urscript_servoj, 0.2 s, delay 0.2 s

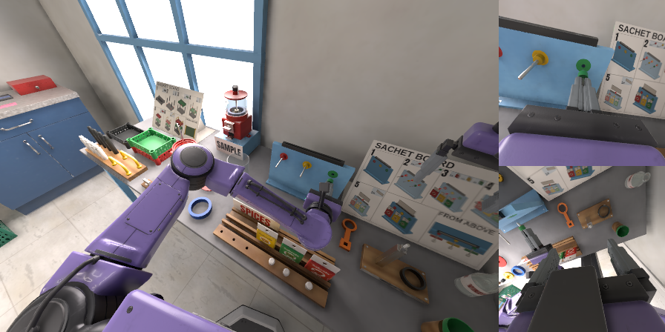R joints 156 52 48 97 82 126 -164, 451 -300 345, 0 0 -100, -46 -89 0, 94. L joints 98 4 68 103 -18 94 83, 552 -121 165, 95 -24 -18, -25 -97 0, 5. Torso joints 691. Base. Camera 129 24 607, 69 22 -69, 30 -95 0
servoj([2.7181, 0.9052, 0.8379, 1.6874, 1.4326, 2.2069, -2.8577]) # right
rq_move(0) # right
servoj([1.7133, 0.0725, 1.1794, 1.7992, -0.3186, 1.6491, 1.4559]) # left
rq_move(243) # left
set_torso([0.691])
set_base([0.000, 0.000, 0.0000])

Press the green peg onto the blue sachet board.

servoj([1.7034, 0.0648, 1.1802, 1.7728, -0.3205, 1.6318, 1.4599]) # left
rq_move(255) # left
set_base([0.000, 0.000, -0.0002])
